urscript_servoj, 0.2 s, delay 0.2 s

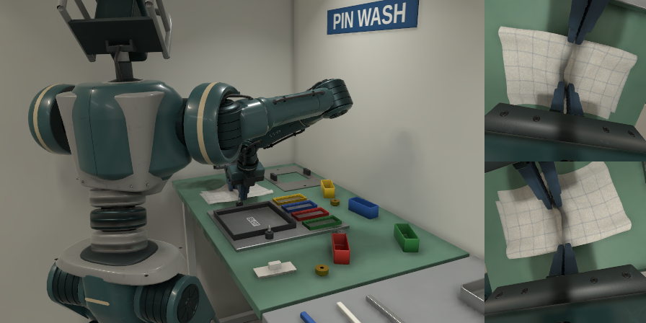R joints 99 43 -126 121 -118 45 49, 419 -125 15, 29 25 -93, 65 -76 0, 2. L joints 78 1 -91 59 93 -80 -82, 487 -63 15, -17 -16 -97, -65 76 -1, 6. Torso joints 401. Base. Camera -753 -573 484, 90 34 -27, 35 -94 -4
servoj([1.7332, 0.7512, -2.1927, 2.1074, -2.0664, 0.7867, 0.8499]) # right
rq_move(251) # right
servoj([1.3557, 0.0152, -1.5918, 1.0312, 1.6277, -1.3967, -1.4394]) # left
rq_move(240) # left
set_torso([0.401])
set_base([0.000, 0.000, 0.0000])

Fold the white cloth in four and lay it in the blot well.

servoj([1.7869, 0.7710, -2.1698, 2.1370, -1.9899, 0.8216, 0.8128]) # right
rq_move(254) # right
servoj([1.3888, 0.0300, -1.5663, 1.0700, 1.6355, -1.4331, -1.4117]) # left
rq_move(244) # left
set_base([0.000, 0.000, 0.0002])
